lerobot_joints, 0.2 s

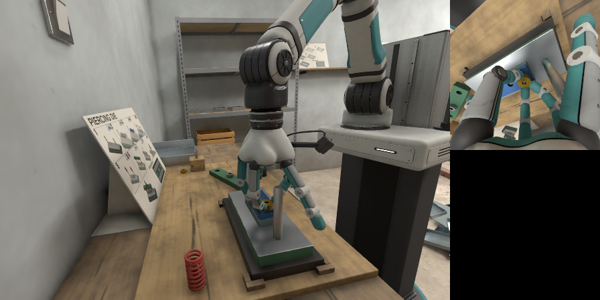R joints -16 28 101 0 52 23, 579 151 904, 0 0 -100, 99 -11 0, 20, tips 0 -19 146, 104 -34 136, 9 14 145, -10 15 146, -104 -34 137. Torso joints 617. Base. Camera 795 458 1112, -38 -89 -26, -91 41 -6
{"j1.pos": -16.2, "j2.pos": 27.9, "j3.pos": 100.6, "j4.pos": 0.0, "j5.pos": 51.8, "j6.pos": 22.8, "grip.pos": 12, "thumb_x.pos": 0.0, "thumb_y.pos": -18.6, "thumb_z.pos": 146.2, "index_x.pos": 104.3, "index_y.pos": -34.3, "index_z.pos": 136.4, "middle_x.pos": 9.3, "middle_y.pos": 13.9, "middle_z.pos": 145.2, "ring_x.pos": -10.1, "ring_y.pos": 14.8, "ring_z.pos": 145.9, "little_x.pos": -104.4, "little_y.pos": -33.6, "little_z.pos": 136.5, "t1.pos": 616.7, "forward.pos": 0.0, "left.pos": 0.0, "turn_left.pos": 0.0}

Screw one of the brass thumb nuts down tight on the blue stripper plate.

{"j1.pos": -16.2, "j2.pos": 28.0, "j3.pos": 100.4, "j4.pos": 0.0, "j5.pos": 51.9, "j6.pos": 32.7, "grip.pos": 3, "thumb_x.pos": 0.0, "thumb_y.pos": -6.0, "thumb_z.pos": 139.7, "index_x.pos": 98.3, "index_y.pos": -32.3, "index_z.pos": 140.4, "middle_x.pos": 4.8, "middle_y.pos": 7.2, "middle_z.pos": 141.3, "ring_x.pos": -4.2, "ring_y.pos": 6.5, "ring_z.pos": 140.8, "little_x.pos": -98.4, "little_y.pos": -31.6, "little_z.pos": 140.5, "t1.pos": 616.8, "forward.pos": 0.0, "left.pos": 0.0, "turn_left.pos": 0.0}
